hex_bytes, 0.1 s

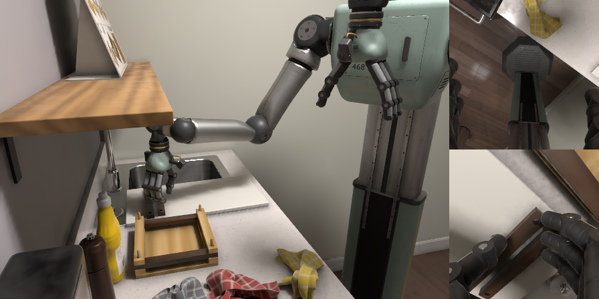R -200 471 922, 0 100 -1, -47 -1 -88, 35, tips 0 -28 144, 23 26 147, 0 25 147, -23 26 147. L 266 138 657, 0 100 0, -70 0 71, 126, tips 0 76 145, 23 -74 147, 0 -74 147, -23 -74 147. Base. Camera 1465, 0 33 94, 100 1 0

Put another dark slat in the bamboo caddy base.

7DD7EC8107FE8018DCB7A800800800800800800800800800800800800800800800800800800000800800800800800800800800800800800800800800800
